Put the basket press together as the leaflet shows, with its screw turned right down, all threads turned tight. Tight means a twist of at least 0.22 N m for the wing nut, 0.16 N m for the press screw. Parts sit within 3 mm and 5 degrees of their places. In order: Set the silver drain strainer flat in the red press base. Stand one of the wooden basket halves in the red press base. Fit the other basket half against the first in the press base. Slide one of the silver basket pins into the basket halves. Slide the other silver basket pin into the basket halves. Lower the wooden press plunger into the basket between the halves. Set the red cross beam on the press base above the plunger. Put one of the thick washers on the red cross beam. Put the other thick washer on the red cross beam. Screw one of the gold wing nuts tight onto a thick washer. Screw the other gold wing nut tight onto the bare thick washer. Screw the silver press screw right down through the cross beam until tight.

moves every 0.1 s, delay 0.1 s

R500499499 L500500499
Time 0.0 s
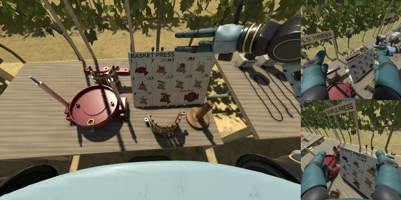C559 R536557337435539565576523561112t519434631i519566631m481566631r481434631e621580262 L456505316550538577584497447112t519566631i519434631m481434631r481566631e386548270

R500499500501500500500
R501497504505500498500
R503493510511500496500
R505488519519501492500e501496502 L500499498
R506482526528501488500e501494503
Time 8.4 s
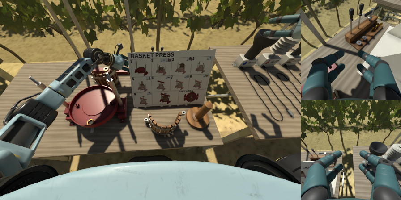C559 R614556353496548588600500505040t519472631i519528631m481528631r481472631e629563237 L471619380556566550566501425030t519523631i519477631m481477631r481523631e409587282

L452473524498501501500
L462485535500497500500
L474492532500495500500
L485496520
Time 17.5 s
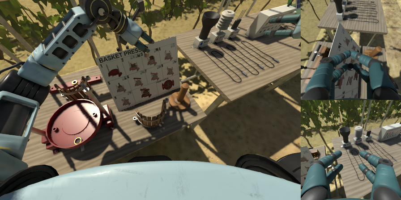C559 R614556353496548588600500505040t519472631i519528631m481528631r481472631e629563237 L500576359560571536552500414000t519506630i519493630m481487632r481513632e414569293

B499504500
L498500499 B499506500
B498507500
B498507500
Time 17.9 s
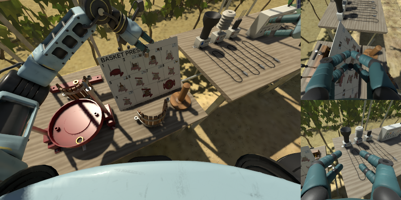C559 R614556353496547588600500505040t519472631i519528631m481528631r481472631e629563237 L500576359560571536552500415000t519506630i519493630m481487632r481513632e414569293

B498507500
B498508499
B498509499
B498510500
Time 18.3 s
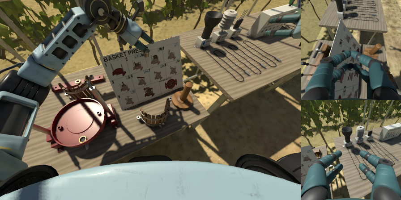C559 R614556353496547588600500505040t519472631i519528631m481528631r481472631e630563237 L500576359560571536552500415000t519506630i519493630m481487632r481513632e414569293

B498510500
B497510500
B497510500
B497511500
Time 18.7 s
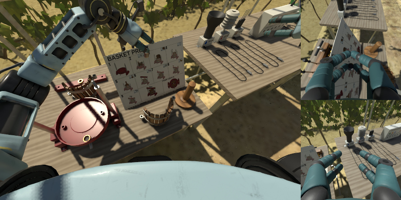C559 R614556353496548588600500505040t519472631i519528631m481528631r481472631e630563237 L500576359560571536552500415000t519506630i519493630m481487632r481513632e415569293

B498511500
B497511500
B497511500
B497511500
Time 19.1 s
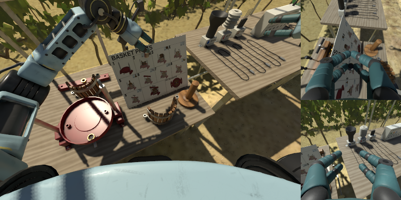C559 R614556353496548588600500505040t519472631i519528631m481528631r481472631e630563237 L500576359560571536552500415000t519506630i519493630m481487632r481513632e415569293

B498510500
B498510500
B498509499
B498509499
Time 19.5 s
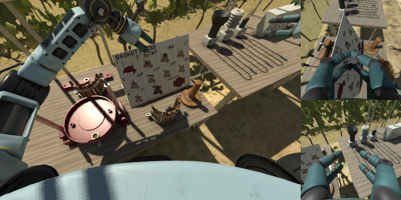C559 R614556353496547588600500505040t519472631i519528631m481528631r481472631e629563237 L500576359560571536552500415000t519506630i519493630m481487632r481513632e414569293

B498509500
B498509500
B498507500
B498506500
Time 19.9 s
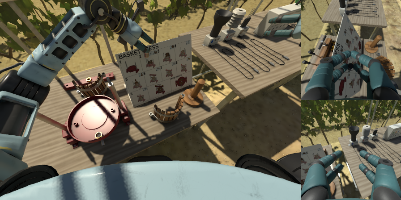C559 R614556353496547588600500505040t519472631i519528631m481528631r481472631e630563237 L500576359560571536552500415000t519506630i519493630m481487632r481513632e415569293

B498506500
B498506500
B499504500
B499503500
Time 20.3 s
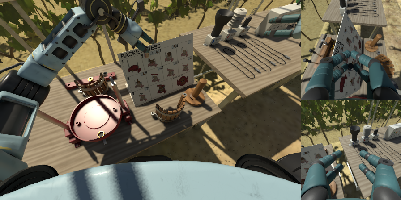C559 R614556353496547588600500505040t519472631i519528631m481528631r481472631e629563237 L500576359560571536552500415000t519506630i519493630m481487632r481513632e414569293

B500502500
B500502500
hold
hold
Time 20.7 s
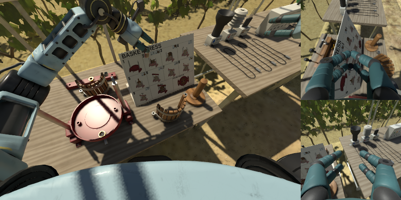C559 R614556353496548588600500505040t519472631i519528631m481528631r481472631e629563237 L500576359560571536552500415000t519506630i519493630m481487632r481513632e414569293

hold
hold
hold
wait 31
L508492506
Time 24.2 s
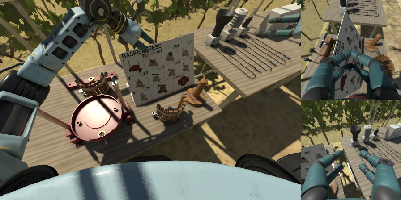C559 R614556353496547588600500505040t519472631i519528631m481528631r481472631e629563237 L500576359560571536552500415000t519506630i519493630m481487632r481513632e414569293

L518483515
L533472525
L542468525
L541478503500502500500
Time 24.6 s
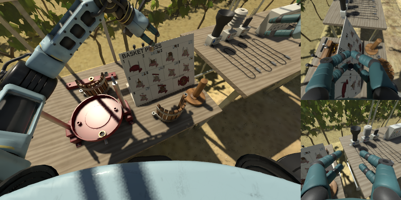C559 R614556353496548588600500505040t519472631i519528631m481528631r481472631e629563237 L508570365560571536552499414000t519506630i519493630m481487632r481513632e421565297

L531493477501505500500
L514507462501505499500
L501513463501504499500
L496511476
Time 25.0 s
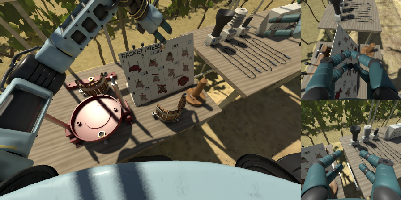C559 R613556353496547588600500505040t519472631i519528631m481528631r481472631e629563237 L517567359562571534548500412000t519506630i519493630m481487632r481513632e428561299

L497506488
hold
hold
hold
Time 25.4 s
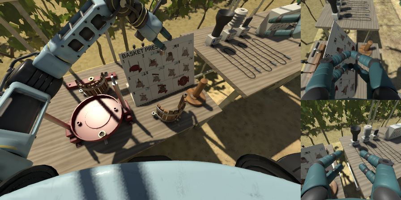C559 R614556353496548588600500505040t519472631i519528631m481528631r481472631e629563237 L517570354562571533547500412000t519506630i519493630m481487632r481513632e425564298

hold
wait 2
L499500499
hold
hold
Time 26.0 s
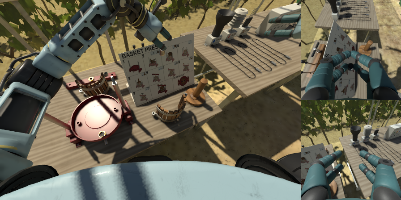C559 R614556353496547588600500505040t519472631i519528631m481528631r481472631e629563237 L517570354562571533546500411000t519506630i519493630m481487632r481513632e425564298

hold
B500505505
B500516516
B499531529
L492499499 B498544540
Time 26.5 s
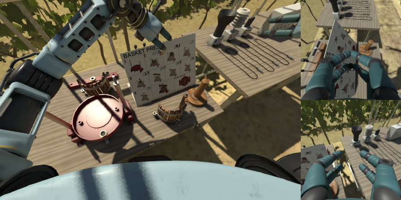C559 R613556353495547588600501505040t519472631i519528631m481528631r481472631e626563238 L516570354562571533546500411000t519506630i519493630m481487632r481513632e421564297

B498554550
B497560557
B497563560
B496564560
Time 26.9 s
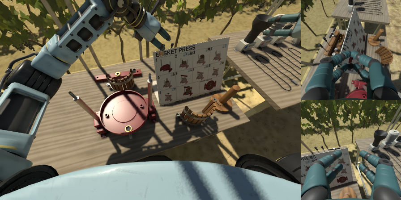C559 R613556353496548588600500505040t519472631i519528631m481528631r481472631e629563237 L516570354562571533547500412000t519506630i519493630m481487632r481513632e424564298

B497561557
B497554551
B498544543
B499533532
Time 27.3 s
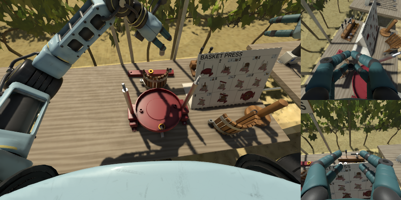C559 R614556353496547588600500505040t519472631i519528631m481528631r481472631e630563237 L517570354563571533546500411000t519506630i519493630m481487632r481513632e426564298

B500520519
hold
hold
hold
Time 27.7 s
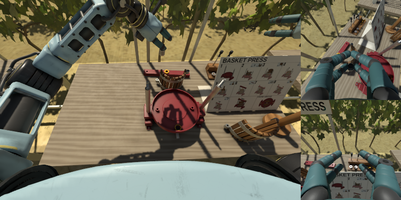C559 R614555353496548588600500505040t519472631i519528631m481528631r481472631e631563237 L517570354563571533546500411000t519506630i519493630m481487632r481513632e427564298

hold
hold
hold
hold
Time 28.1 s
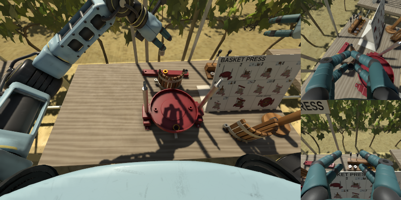C559 R614556353496547588600500505040t519472631i519528631m481528631r481472631e629563237 L517570354562571533547500411000t519506630i519493630m481487632r481513632e424564298

hold
hold
hold
hold
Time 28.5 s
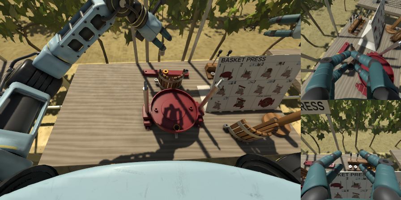C559 R614556353496547588600500505040t519472631i519528631m481528631r481472631e629563237 L517570354562571533546500411000t519506630i519493630m481487632r481513632e425564298

L502500487500501500500
L506500473500502500500
L512503455500504500500
L516506442500505500500
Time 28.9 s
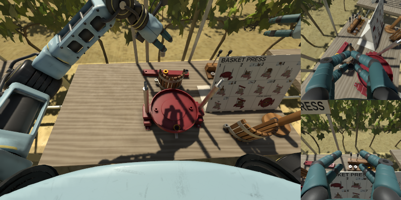C559 R614556353496548588600500505040t519472631i519528631m481528631r481472631e629563237 L518570351563571532546500411000t519506630i519493630m481487632r481513632e424565298

L518513434500506500500
L519519432499506500500
L519528433499506500500
L518535436499506500500
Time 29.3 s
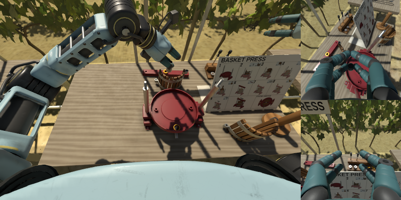C559 R614556353496547588600500505040t519472631i519528631m481528631r481472631e629563237 L523573333564571529541501409000t519506630i519493630m481487632r481513632e422568297

L516544441499506500500
L515550445499506500500e504531491
L514555450499505500500
L513557453499505500500
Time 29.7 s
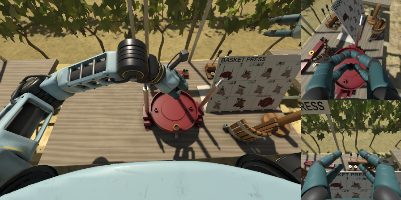C559 R614556354496548588600500505040t519472631i519528631m481528631r481472631e629563237 L530588310566571524535500406000t519506630i519493630m481487632r481513632e422576294

L512557456500504500500
L510555461500504500500
L506548472
L503538484
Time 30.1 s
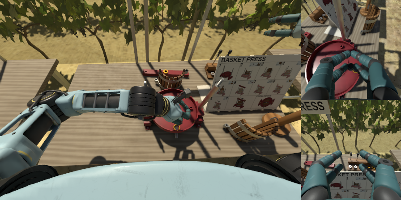C559 R614556354496548588600500505040t519472631i519528631m481528631r481472631e629563237 L535608294567571521530500405000t519506630i519493630m481487632r481513632e424587290

L500523493
L499511497
hold
hold
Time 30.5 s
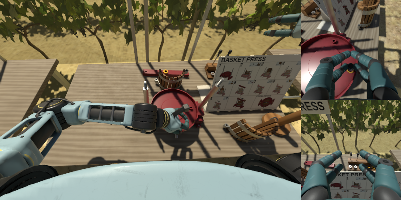C559 R614556354496548588600500505040t519472631i519528631m481528631r481472631e629563237 L536618290567571520529500404000t519506630i519493630m481487632r481513632e424592287

hold
hold
hold
L500499500
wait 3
L497500498503500497500
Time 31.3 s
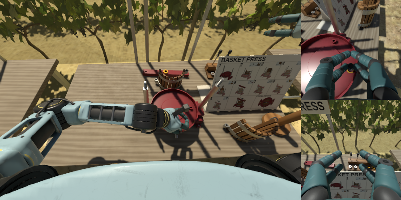C559 R614556354496547588600500505040t519472631i519528631m481528631r481472631e629563237 L536618291567571520529500404000t519506630i519493630m481487632r481513632e424592287

L496502497505500495500
L496503496505500495500
L497504498
L498507499
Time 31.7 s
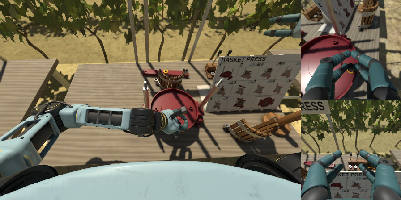C559 R614556354496547588600500505040t519472631i519528631m481528631r481472631e629563237 L535619290570567523529503404000t519506630i519493630m481487632r481513632e422594285

R499499499 L499510499
L499509499
hold
hold
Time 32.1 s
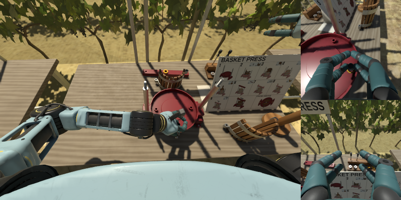C559 R614556354496548588600500505040t519472631i519528631m481528631r481472631e629563237 L535621290571567523529503404000t519506630i519493630m481487632r481513632e421595283

hold
hold
Lt500500499i500502499m500506497r500493497
Lt500505500i500496500m500501498r500499498
Lt500511501i500489501m500495499r500505499
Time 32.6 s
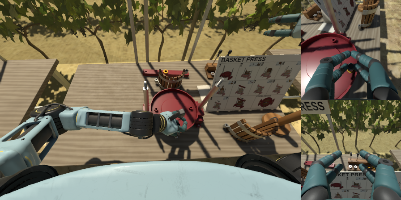C559 R614556354496547588600500505040t519472631i519528631m481528631r481472631e629563238 L535622290571567523529503404000t519507630i519493630m481487631r481513632e421595283

Lt500512501i500487501m500493500r500507500
Lm500493500r500507500
Li500495500m500496500r500504500
hold
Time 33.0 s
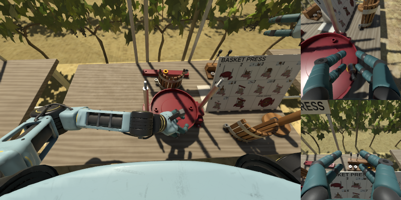C559 R614556354496548588600500505040t519472631i519528631m481528631r481472631e629563237 L535622290571567523529503404022t519519631i519481631m481481631r481520631e420595283

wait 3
L492489497
L487478497t500504500i500496500m500496500r500504500
L491467505
L502463518500500501500r500503500
